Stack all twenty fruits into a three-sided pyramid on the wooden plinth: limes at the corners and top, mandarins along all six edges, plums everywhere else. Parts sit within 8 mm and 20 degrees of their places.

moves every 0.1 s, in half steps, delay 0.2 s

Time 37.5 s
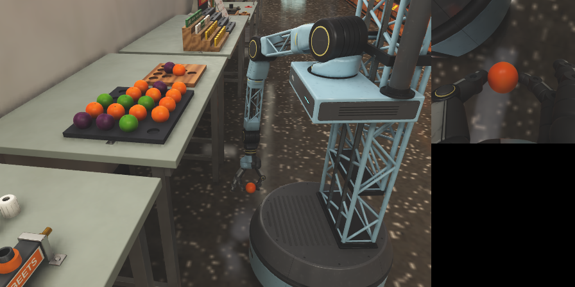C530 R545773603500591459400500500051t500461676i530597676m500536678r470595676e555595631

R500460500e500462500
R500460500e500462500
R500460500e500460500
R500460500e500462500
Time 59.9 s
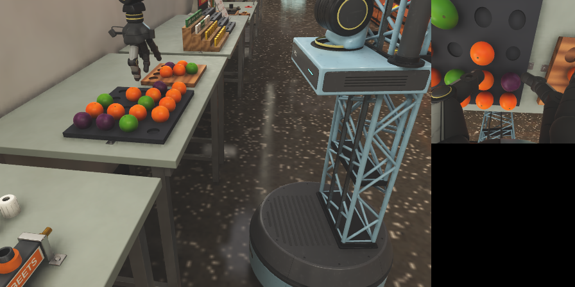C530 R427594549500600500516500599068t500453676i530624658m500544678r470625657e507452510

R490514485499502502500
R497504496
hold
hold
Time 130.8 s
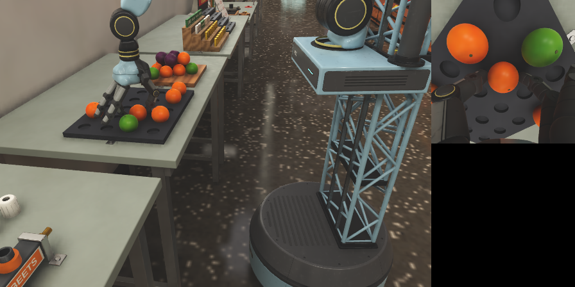C530 R435611500500600500418500443053t500461676i530618663m500537678r470622660e506452515

R502440522i500495504r500492506
R502428544i500492505r500492505
R503432581500502500500r500492505
R504444608500504500500r500492505
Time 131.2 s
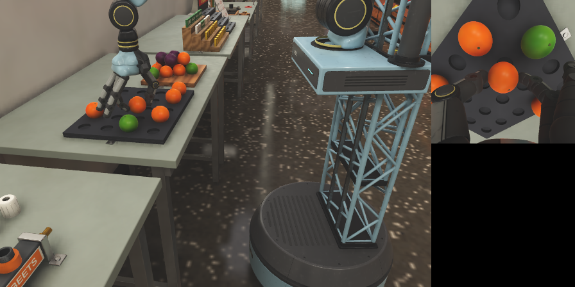C530 R435603503500600500418500443052t500462676i530611668m500536678r470612667e510448517

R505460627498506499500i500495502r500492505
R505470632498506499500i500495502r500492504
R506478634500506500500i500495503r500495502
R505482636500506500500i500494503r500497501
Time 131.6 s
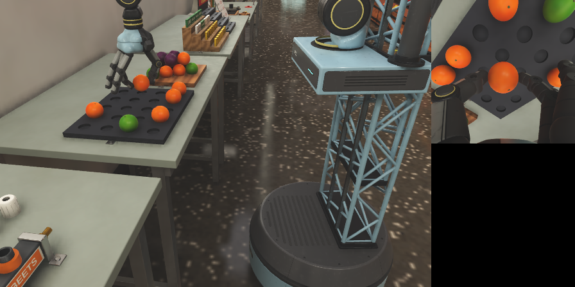C530 R436591528500600499416500445051t500462676i530601673m500536678r470600674e519441531

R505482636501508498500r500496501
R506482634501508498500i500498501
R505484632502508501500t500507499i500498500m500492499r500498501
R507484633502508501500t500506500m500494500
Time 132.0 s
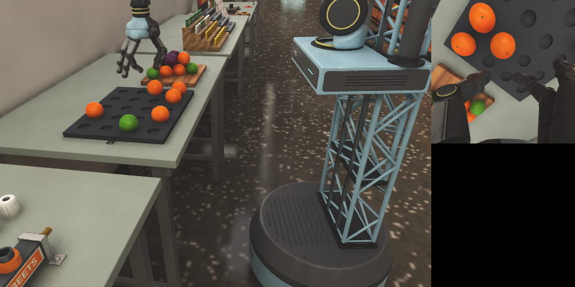C530 R437588556500600499414500449034t500468674i530596676m500525675r470595676e522441543

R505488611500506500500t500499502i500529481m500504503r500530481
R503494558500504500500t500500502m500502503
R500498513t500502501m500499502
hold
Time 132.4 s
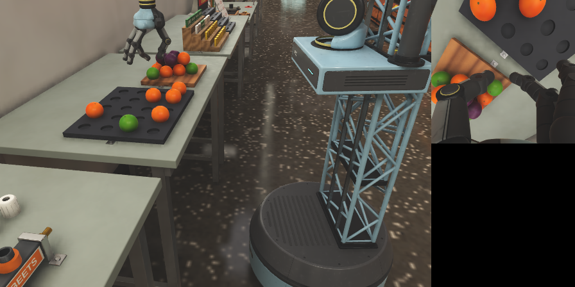C530 R438585578500600499412499453031t500470675i530617663m500525678r470617663e524442553

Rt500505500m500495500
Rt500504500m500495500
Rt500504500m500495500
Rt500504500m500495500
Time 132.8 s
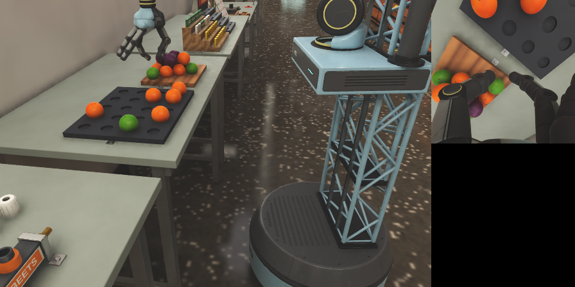C530 R438585577500600500412500453023t500474676i530624657m500520678r470624657e524442552

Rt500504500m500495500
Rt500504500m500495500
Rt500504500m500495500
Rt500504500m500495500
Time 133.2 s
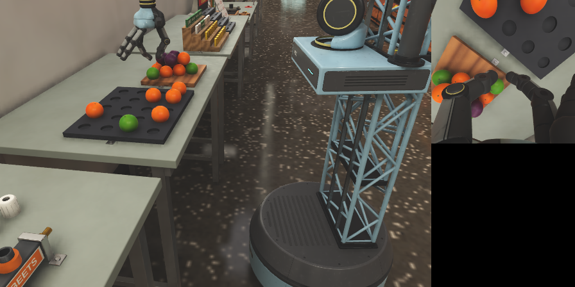C530 R438585577500600500412500453012t500479675i530624657m500514678r470624657e524442552

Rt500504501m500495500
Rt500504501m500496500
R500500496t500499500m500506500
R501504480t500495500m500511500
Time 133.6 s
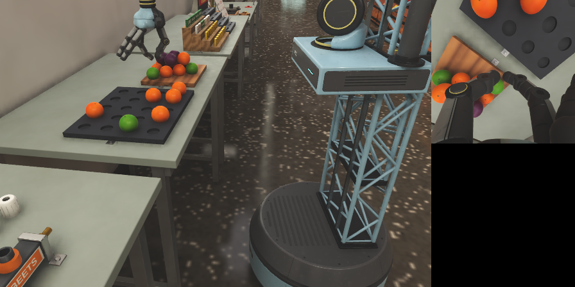C530 R438585577500600500412500453002t500483676i530624657m500508678r470624657e524442552

R504508459500498500500t500491500m500514500
R506512433t500489500m500513500
R508516412500498500500t500488500m500512500
R509522389500498500500t500488500m500512500
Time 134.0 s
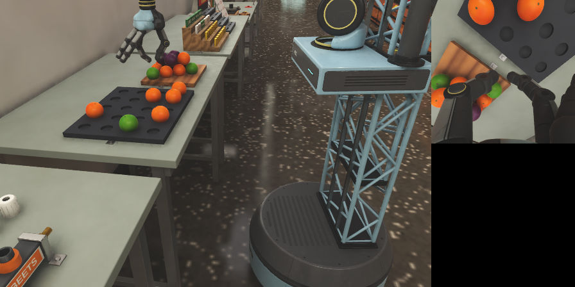C530 R439586572500600500412500453018t500478676i530624657m500519678r470624657e524442550

R511526381500496500500t500488500m500512500
R511530390t500488500m500512500
R508532412500498500500t500488500m500512500
R506534442t500491500
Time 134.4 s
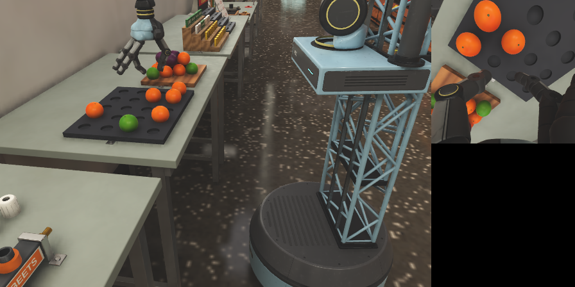C530 R441592547500600500413500451050t500463676i530624657m500536678r470624657e522440539

R501530469500498500500m500505500
R501518489
hold
hold
